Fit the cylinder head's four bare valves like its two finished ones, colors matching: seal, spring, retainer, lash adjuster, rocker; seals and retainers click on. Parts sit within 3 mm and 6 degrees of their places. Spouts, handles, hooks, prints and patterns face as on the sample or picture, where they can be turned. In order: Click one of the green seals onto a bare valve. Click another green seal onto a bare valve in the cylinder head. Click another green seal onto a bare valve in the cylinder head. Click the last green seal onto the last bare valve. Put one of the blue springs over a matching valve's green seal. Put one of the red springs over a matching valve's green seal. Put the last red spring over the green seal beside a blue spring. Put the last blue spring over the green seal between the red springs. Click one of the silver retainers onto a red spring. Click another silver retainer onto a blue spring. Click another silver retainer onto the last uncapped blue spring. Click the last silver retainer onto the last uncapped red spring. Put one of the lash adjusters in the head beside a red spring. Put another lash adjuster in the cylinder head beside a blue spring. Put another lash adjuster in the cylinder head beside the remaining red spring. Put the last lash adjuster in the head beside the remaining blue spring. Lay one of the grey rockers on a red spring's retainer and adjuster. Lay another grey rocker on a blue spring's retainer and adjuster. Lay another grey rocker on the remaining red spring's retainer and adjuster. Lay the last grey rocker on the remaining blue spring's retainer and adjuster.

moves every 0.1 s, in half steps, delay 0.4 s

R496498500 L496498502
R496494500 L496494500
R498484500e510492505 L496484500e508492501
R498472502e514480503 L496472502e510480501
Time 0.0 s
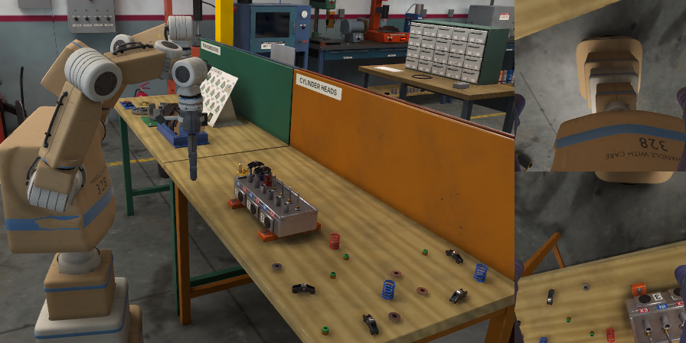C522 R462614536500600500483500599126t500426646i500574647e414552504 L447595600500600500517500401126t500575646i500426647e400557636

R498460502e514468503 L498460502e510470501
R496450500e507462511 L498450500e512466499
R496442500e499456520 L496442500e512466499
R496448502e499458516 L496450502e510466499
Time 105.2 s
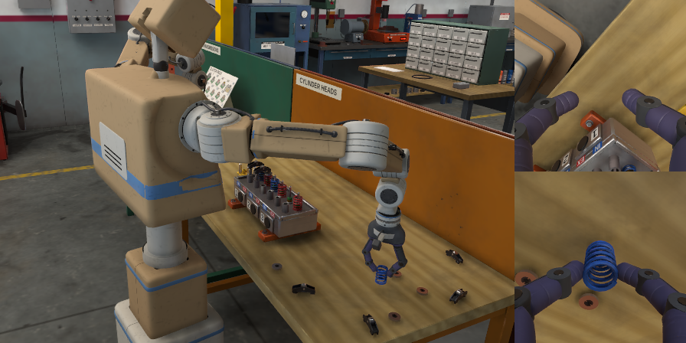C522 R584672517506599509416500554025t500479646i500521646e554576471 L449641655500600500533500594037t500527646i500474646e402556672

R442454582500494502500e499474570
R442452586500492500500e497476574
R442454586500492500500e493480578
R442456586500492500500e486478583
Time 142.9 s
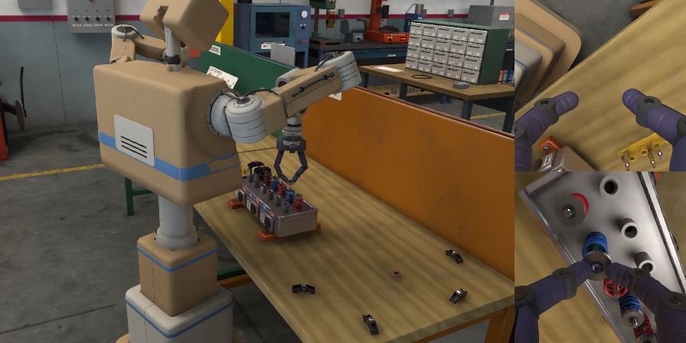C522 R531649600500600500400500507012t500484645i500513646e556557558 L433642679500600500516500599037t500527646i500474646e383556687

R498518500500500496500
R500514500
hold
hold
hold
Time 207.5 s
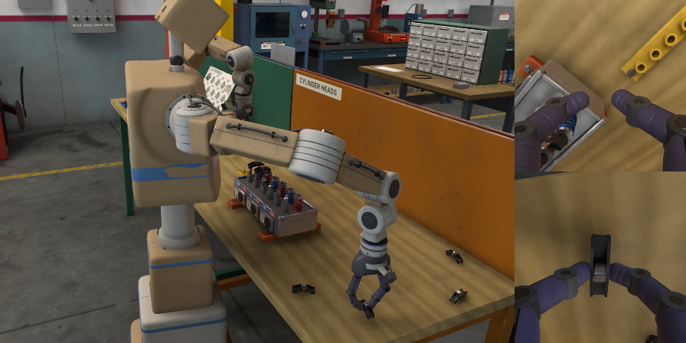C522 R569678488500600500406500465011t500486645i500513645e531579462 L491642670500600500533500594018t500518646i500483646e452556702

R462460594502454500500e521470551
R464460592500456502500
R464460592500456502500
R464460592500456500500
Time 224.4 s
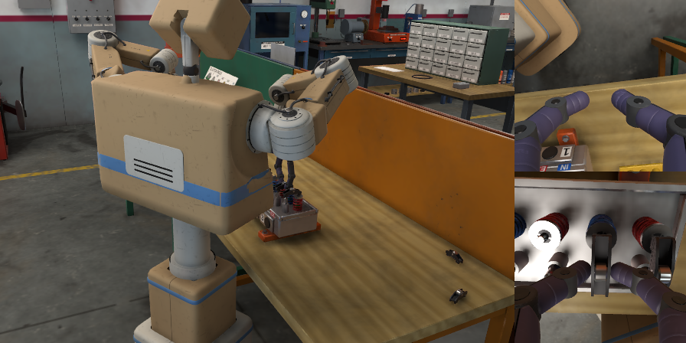C522 R526652598501600500543500410018t500483646i500517646e554560557 L429642638500600500464500593018t500518646i500483646e379556637

R502456494500502500500i500501500
R521448479500516500500t500497500i500503500
R551458455500538500500e549472459
R574478435500554500500t500498500i500502500e566474444
R583494427498562500500e570486439
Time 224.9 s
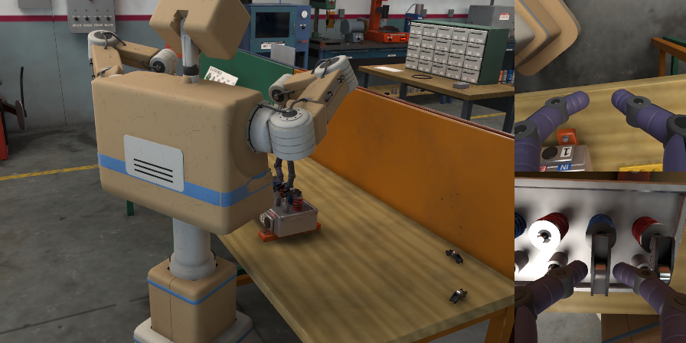C522 R526650598501600500543500410021t500481646i500518647e554558556 L429642638500600500464500593018t500518646i500483646e379556637

R583506429498562500500e570504439
R581514431498562500500e568516436
R581516429498560500500e563520434
R581518429500560500500e557518428
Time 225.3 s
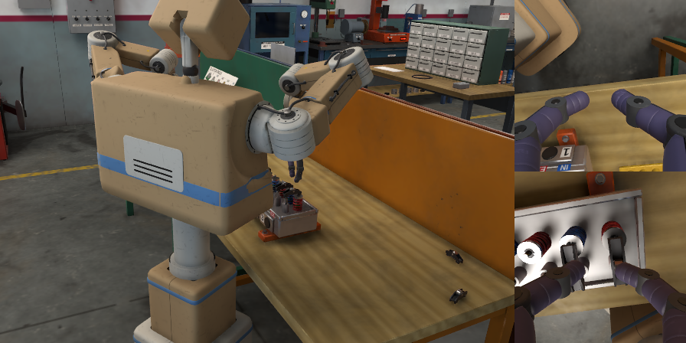C522 R538643588501600500513500401026t500478646i500521647e567553544 L429642638500600500464500593018t500518646i500483646e379556637

R581520429500562500500e551522425
R581522429498562500500
R579524429498560500500
R581526429500560500500
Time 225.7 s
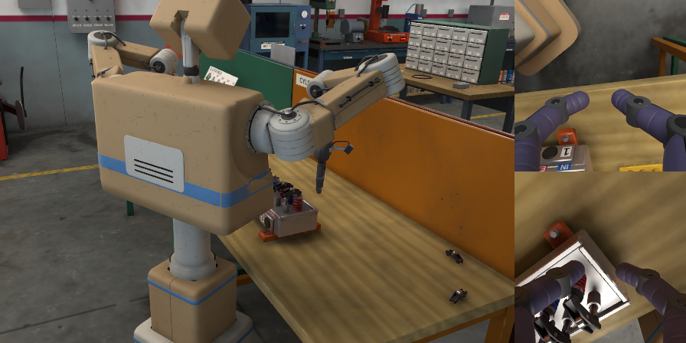C522 R556646574500600499468500405026t500478646i500521647e582556528 L429642638500600500464500593018t500518646i500483646e379556637

R581526431500560498500
R581526431500562498500
R579528431500560498500
R579528433500558498500e506522440
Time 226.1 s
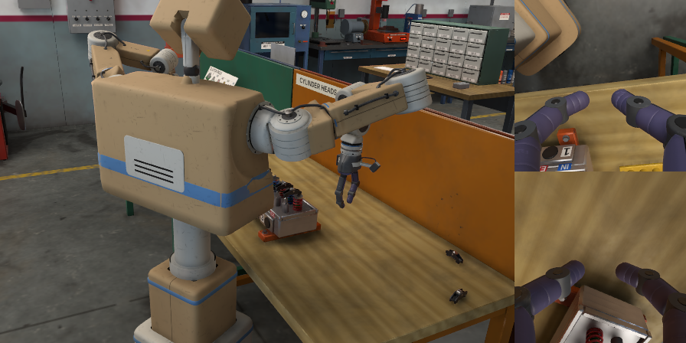C522 R574652559499600499429499430026t500478646i500521647e591562510 L429642638500600500464500593018t500518646i500483646e379556637

R579530431498560498500
R577528433500560498500
R579530431500560498500
R577530433500558498500
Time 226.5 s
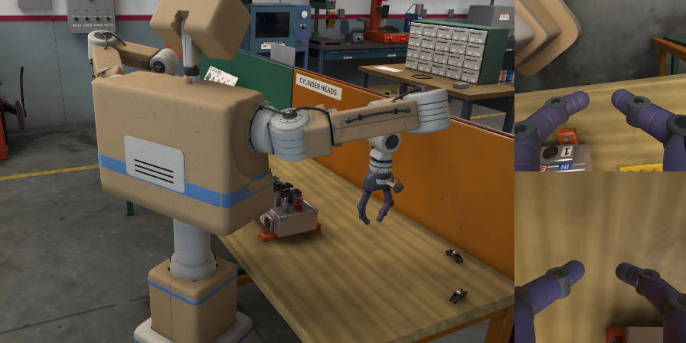C522 R591658544499600500405499468026t500478646i500521647e594568493 L430642638500600500464500593018t500518646i500483646e379556637

R577534433500560498500
R574534437500558498500
R578536435498560498500
R576534435498558498500
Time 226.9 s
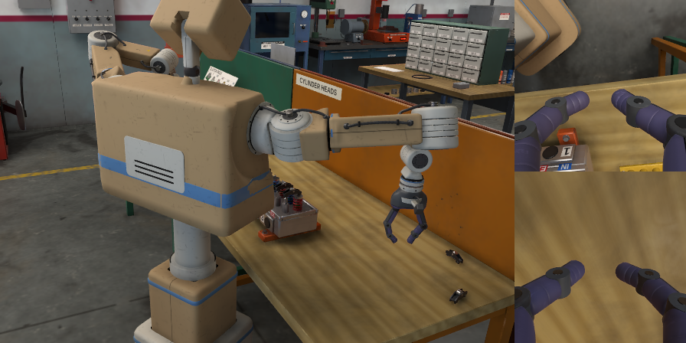C522 R609665530499600500401499513026t500478646i500521647e594574482 L430642638500600500464500593018t500518646i500483646e379556637

R570534439500554498500
R562530448500548496500
R542520465500534496500
R519508485
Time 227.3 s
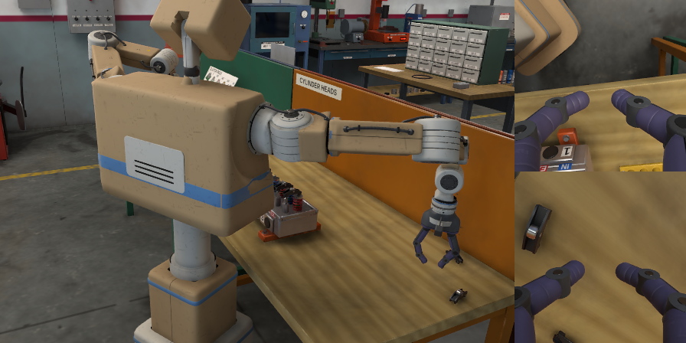C522 R626673515499600499416499555026t500478646i500521647e594579481 L430642637500600500464500593018t500518646i500483646e379556637

hold
hold
hold
R498496500500500500500
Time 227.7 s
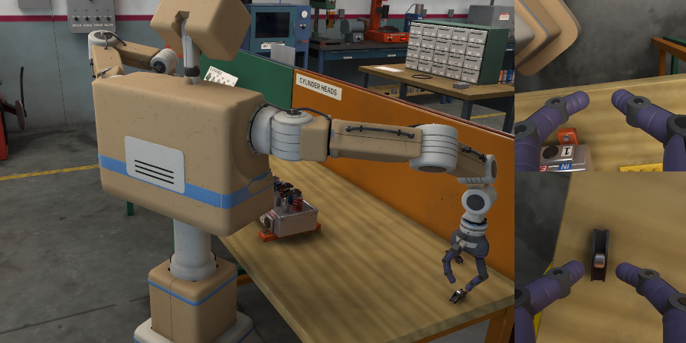C522 R637680505500600500437500577026t500478646i500521647e594583484 L430642637500600500464500593018t500518646i500483646e379556637

R496498500
R494512504
R492526505500502500500
R494530504t500504499i500494498
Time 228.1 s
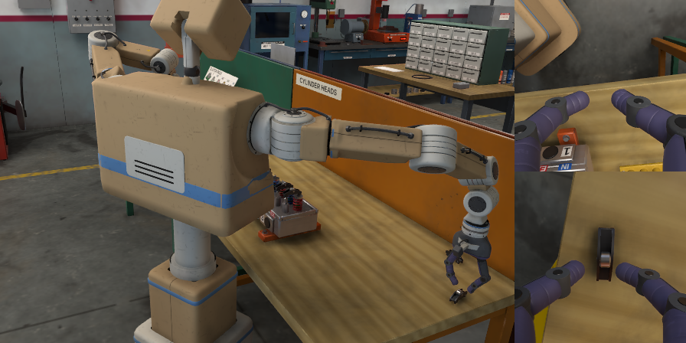C522 R637680506500600500436500577026t500478646i500521647e594583484 L430642637500600500464500593018t500518646i500483646e379556637

R496524502t500503500i500497500
R496512500t500505499i500493498
Rt500499501i500501501
Rt500500501i500501501
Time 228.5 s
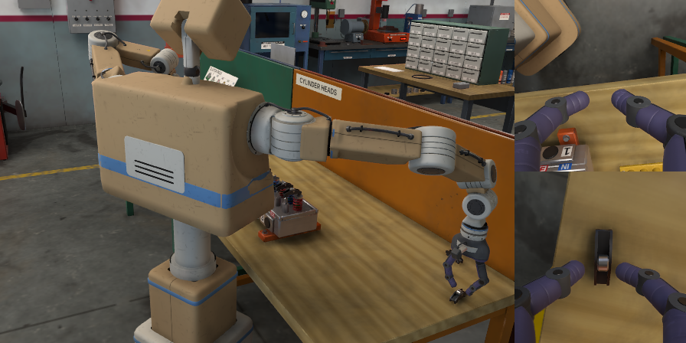C522 R637684507500600500437500578026t500478646i500521647e594586486 L430642637500600500464500593018t500518646i500483646e379556637

Rt500504500i500498501
Rt500505500
Rt500506500i500495500
Rt500502500i500495500
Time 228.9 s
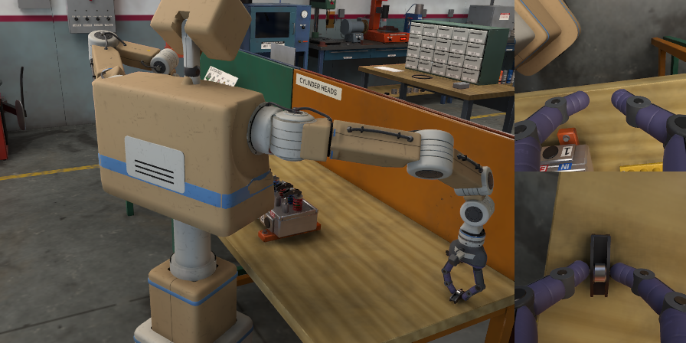C522 R637687507500600500437500578019t500481646i500517646e594587487 L430642637500600500464500593018t500518646i500483646e379556637

Rt500504498i500493498
Rt500509496i500486494
Rt500513494i500481491
hold
Rt500514494i500481491
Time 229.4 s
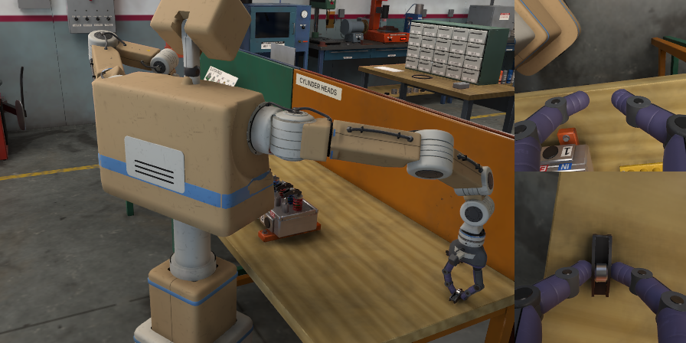C522 R637687507500600500437500578013t500485647i500515647e594587487 L430642637500600500464500593018t500518646i500483646e379556637

Ri500481492
hold
hold
hold
